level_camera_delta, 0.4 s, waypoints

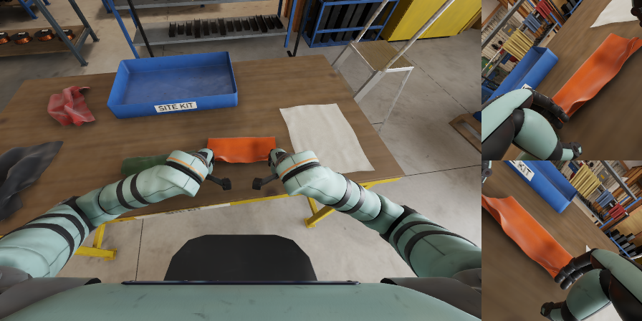R 94 479 256, -3 100 2, 0 -2 100, 30, tips 13 18 105, 18 60 105, 4 60 105. L -90 479 256, 2 100 2, 0 2 -100, 30, tips 13 -18 104, 17 -61 105, 4 -61 106. Base. Head 0 55. Camera 556, 0 86 52, 100 0 0

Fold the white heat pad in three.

R498500500500500500499t500500499 L498500500500500500499t500501501i500500500 B502468507
